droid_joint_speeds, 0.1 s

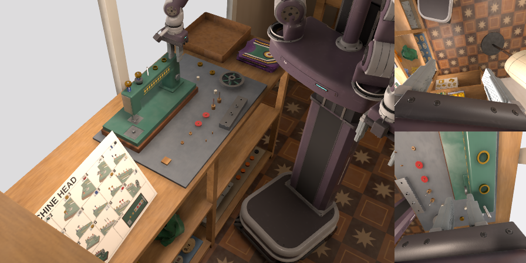R joints 45 31 31 87 0 31 114, 352 -482 255, 1 -1 -100, 36 -93 1, 28. L joints 36 -15 38 105 0 52 -36, 294 359 432, 0 0 -100, 0 100 0, 94. Torso joints 936. Base. Camera 1072 623 1230, -41 -55 -73, -80 60 -1

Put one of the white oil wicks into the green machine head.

[0.03, -0.14, 0.26, 0.33, 0.00, -0.41, -0.78, 0.71, 0.00, 0.00, 0.00, 0.00, 0.00, 0.00, 0.00, 0.00, 0.000, 0.000, 0.000, 0.00]
